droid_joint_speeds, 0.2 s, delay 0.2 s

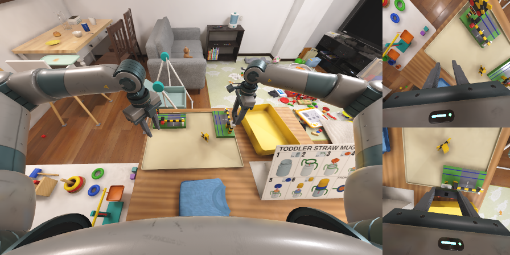R joints 83 47 -89 106 -96 87 149, 588 -256 177, 0 1 -100, 100 1 0, 69. L joints 86 41 -84 129 -91 94 -37, 463 158 240, 0 0 -100, 81 -58 0, 39. Torso joints 720. Camera 130 -2 697, 60 -1 -80, -2 -100 0

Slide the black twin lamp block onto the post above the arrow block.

[-0.03, 0.00, -0.01, -0.01, -0.03, -0.03, -0.01, 0.54, 0.00, 0.00, 0.00, 0.00, 0.00, 0.00, 0.00, 0.70, 0.000]
